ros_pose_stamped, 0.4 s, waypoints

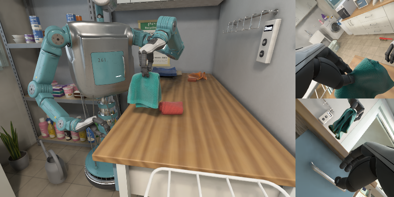R 437 -160 774, 70 48 -54, 45 30 84, 23, tips 16 30 123, 21 66 125, 4 69 125. L 532 1 1043, 4 -13 -99, -33 93 -14, 2, tips 17 -35 125, 22 -53 126, 3 -51 126. Base. Camera 1028 -331 1163, -77 53 -36, 57 82 -2
right_pose: {position: {x: 0.4372, y: -0.1595, z: 0.7738}, orientation: {x: 0.411, y: 0.774, z: 0.426, w: 0.224}}
right_gripper: {position: 0.0229}
right_thumb: {thumb_x: 0.0156, thumb_y: 0.0299, thumb_z: 0.1235}
right_index: {index_x: 0.0210, index_y: 0.0662, index_z: 0.1246}
right_middle: {middle_x: 0.0044, middle_y: 0.0693, middle_z: 0.1247}
left_pose: {position: {x: 0.5321, y: 0.0011, z: 1.0434}, orientation: {x: -0.168, y: 0.984, z: -0.067, w: 0.011}}
left_gripper: {position: 0.0022}
left_thumb: {thumb_x: 0.0173, thumb_y: -0.0346, thumb_z: 0.1251}
left_index: {index_x: 0.0219, index_y: -0.0527, index_z: 0.1264}
left_middle: {middle_x: 0.0033, middle_y: -0.0509, middle_z: 0.1264}
base: {forward: 0.0000, left: 0.0000, turn_left: 0.000}

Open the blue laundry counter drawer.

right_pose: {position: {x: 0.4627, y: -0.1482, z: 0.7574}, orientation: {x: 0.366, y: 0.765, z: 0.477, w: 0.231}}
right_gripper: {position: 0.0272}
right_thumb: {thumb_x: 0.0149, thumb_y: 0.0256, thumb_z: 0.1240}
right_index: {index_x: 0.0208, index_y: 0.0683, index_z: 0.1254}
right_middle: {middle_x: 0.0041, middle_y: 0.0680, middle_z: 0.1256}
left_pose: {position: {x: 0.5321, y: 0.0011, z: 1.0436}, orientation: {x: -0.167, y: 0.984, z: -0.068, w: 0.011}}
left_gripper: {position: 0.0000}
left_thumb: {thumb_x: 0.0202, thumb_y: -0.0733, thumb_z: 0.1058}
left_index: {index_x: 0.0186, index_y: -0.0256, index_z: 0.1119}
left_middle: {middle_x: 0.0052, middle_y: -0.0373, middle_z: 0.1186}
base: {forward: -0.0001, left: -0.0001, turn_left: 0.000}
